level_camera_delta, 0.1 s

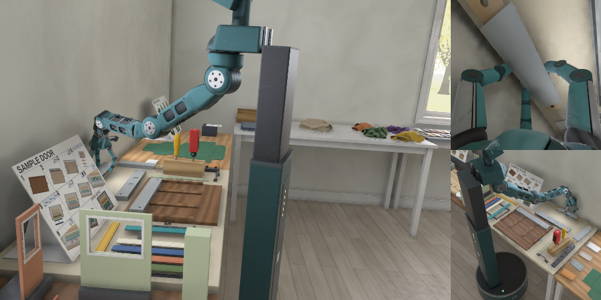R -528 527 1660, -3 100 0, 49 2 -87, 60, tips 0 -36 151, 38 22 152, -30 17 152. Base. Camera 1379, 2 24 97, 100 -7 0

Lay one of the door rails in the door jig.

R500475500500500500485t500504499i487493497m507496498 B500500500
